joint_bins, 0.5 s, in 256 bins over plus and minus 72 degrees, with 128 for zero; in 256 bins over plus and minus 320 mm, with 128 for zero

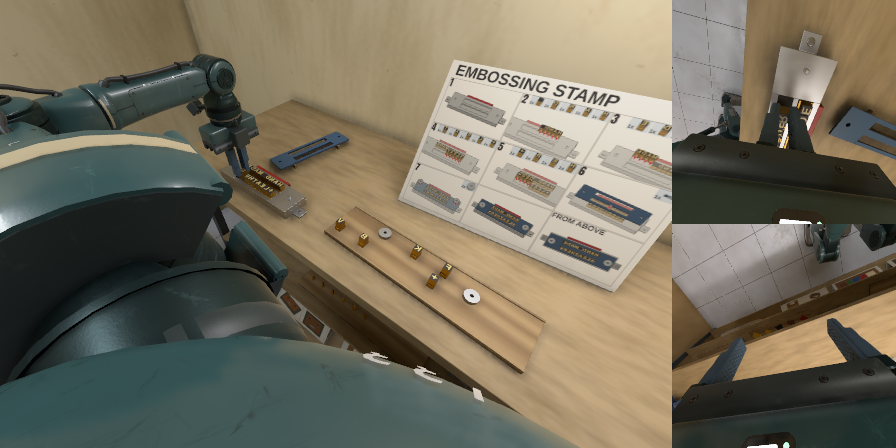R joints 40 112 -14 123 -60 103 -154, 260 -404 257, 0 0 -100, 0 100 0, 110. L joints 102 106 -104 91 87 -88 -95, 268 627 48, -1 -1 -100, 99 16 -1, 13. Torso joints 336. Base. Head 49 47. Camera 81 61 443, 45 52 -73, 76 -65 0

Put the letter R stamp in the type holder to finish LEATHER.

128 128 128 128 128 128 128 255 127 128 126 129 128 131 129 0 128 128 128 128 128 128
